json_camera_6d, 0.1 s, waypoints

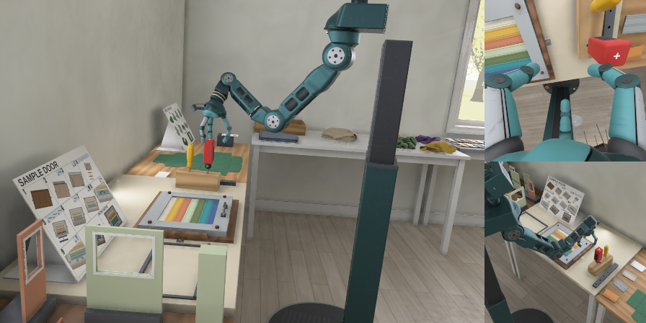R -121 -98 1736, -7 96 26, 67 -15 73, 85, tips 0 -54 153, 43 25 152, -42 24 152. Base. Camera 1379, 7 -97 -24
{"arm": {"position": [-0.121, -0.098, 1.736], "rotation": [-0.740, -0.220, 0.636, 0.669, -0.148, 0.728], "gripper": 0.085, "thumb": [0.000, -0.054, 0.153], "index": [0.043, 0.025, 0.152], "middle": [-0.042, 0.024, 0.152]}, "base": [0.000, 0.000, 0.000]}

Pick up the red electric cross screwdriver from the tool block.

{"arm": {"position": [-0.129, -0.111, 1.767], "rotation": [-0.762, -0.217, 0.610, 0.643, -0.153, 0.750], "gripper": 0.059, "thumb": [0.000, -0.048, 0.152], "index": [0.034, 0.019, 0.151], "middle": [-0.034, 0.020, 0.150]}, "base": [0.000, 0.000, 0.000]}
